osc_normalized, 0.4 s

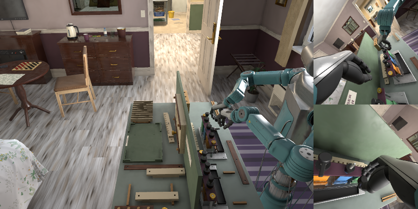R 472 -127 187, -5 0 -100, 94 -35 -5, 21, tips 15 27 124, 21 63 125, 4 64 125. L 440 152 340, 13 -15 -98, -63 75 -20, 5, tips 15 -37 125, 21 -57 126, 4 -57 125. Base. Camera 520 1109 1050, 24 -81 -54, -96 -28 -2

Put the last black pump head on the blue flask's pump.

[0.102, 0.082, 0.082, -0.001, 0.004, -0.679, 0.87, 0.001, 0.004, 0.001, -0.005, -0.009, 0.000, 0.000, 0.000, 0.000, 0.000, 0.000, 0.000, 0.000, 0.000, 0.000, 0.91, 0.000, 0.000, 0.000, 0.000, 0.000, 0.000, 0.000, 0.000, 0.000, 0.000, 0.000, 0.000]
